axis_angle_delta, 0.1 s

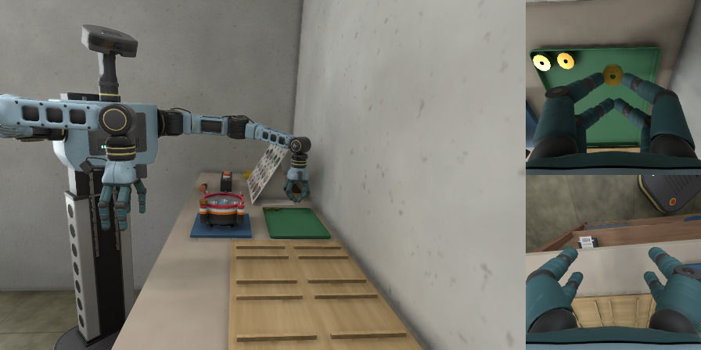R 501 -163 162, 1 0 -100, -66 75 -1, 87, tips 19 -52 131, 19 52 131, -19 52 131, -19 -52 131. L 531 514 69, 1 1 -100, 72 70 1, 18, tips 18 16 130, 19 -18 130, -19 -5 126, -19 7 126. Base. Camera 1146 -446 422, -62 75 -23, 76 65 5

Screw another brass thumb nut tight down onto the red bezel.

right position: 0.0 0.0 0.0; rotation: 0.86 -0.50 -0.02 0.1; gripper: 8.8; thumb: 0.0 0.0 0.0; index: 0.0 0.0 0.0; middle: 0.0 0.0 0.0; ring: 0.0 0.0 0.0
left position: -3.4 -5.6 3.6; rotation: -0.07 0.01 1.00 8.0; gripper: 0.3; thumb: 0.0 -1.1 -0.4; index: 0.0 1.7 -0.7; middle: 0.0 0.6 -0.3; ring: 0.0 -0.7 -0.3
base: 0.0 0.0 0.0
